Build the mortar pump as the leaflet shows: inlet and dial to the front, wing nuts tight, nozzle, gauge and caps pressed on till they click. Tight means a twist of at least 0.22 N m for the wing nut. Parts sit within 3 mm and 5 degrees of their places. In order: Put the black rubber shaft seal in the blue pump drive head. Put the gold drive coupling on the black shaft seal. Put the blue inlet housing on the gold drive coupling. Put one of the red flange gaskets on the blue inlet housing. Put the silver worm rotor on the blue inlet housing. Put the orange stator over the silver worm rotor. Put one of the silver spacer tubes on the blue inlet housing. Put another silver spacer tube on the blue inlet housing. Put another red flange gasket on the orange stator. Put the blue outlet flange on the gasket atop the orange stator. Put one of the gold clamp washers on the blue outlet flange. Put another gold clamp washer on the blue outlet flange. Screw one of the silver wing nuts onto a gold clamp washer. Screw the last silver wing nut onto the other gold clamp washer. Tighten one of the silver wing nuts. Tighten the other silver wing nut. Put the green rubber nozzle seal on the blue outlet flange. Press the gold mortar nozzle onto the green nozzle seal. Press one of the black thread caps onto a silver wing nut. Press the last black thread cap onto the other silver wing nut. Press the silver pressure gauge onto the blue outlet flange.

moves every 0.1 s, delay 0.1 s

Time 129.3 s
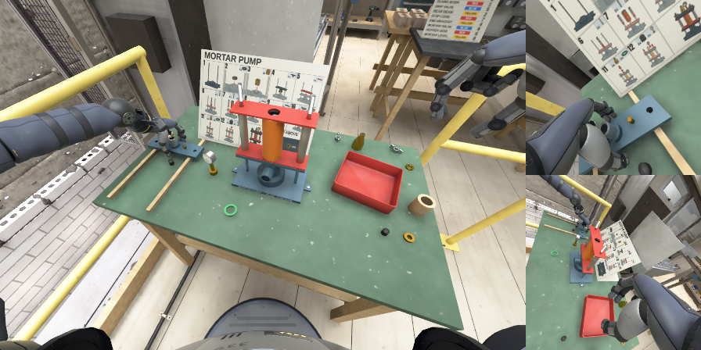C550 R576547313500600500444500583037t515521624i523573625m506573626r490540566l478539560e639545251 L424623384500600500469500405065t515493625i524413626m506414625r490460566l479461559e384555291

Lt500496500i500504500m500505500
Lt500496500m500505500
Lt500496500i500504500m500500499
Lt500496500i500504500
L500500499t500501500i500505500m500499500
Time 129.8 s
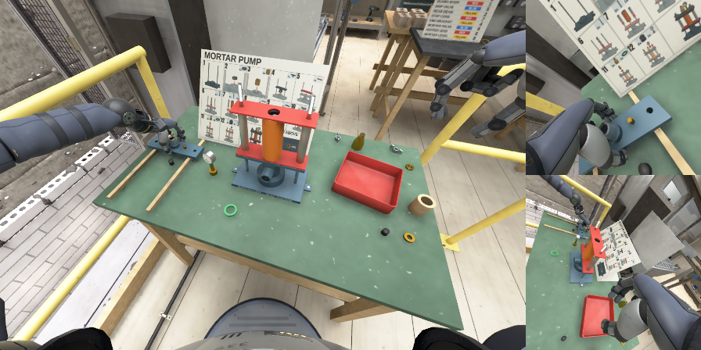C550 R576547313499600500444500583037t515521624i523573625m506573626r490540566l478539560e639545251 L424623384500600500468500405054t515488625i524419626m506419625r490460566l479461559e384555291

Lt500496500i500502500m500503500
Lt501485498i499507499m500508499r500500498l500500498
Lt502473495i499512498m500513497r500500497
Lt502471494i499514498m499513497l501500497
L500498500t502470493i499516497m499515496r500500497
L500488500r500500497l501499498
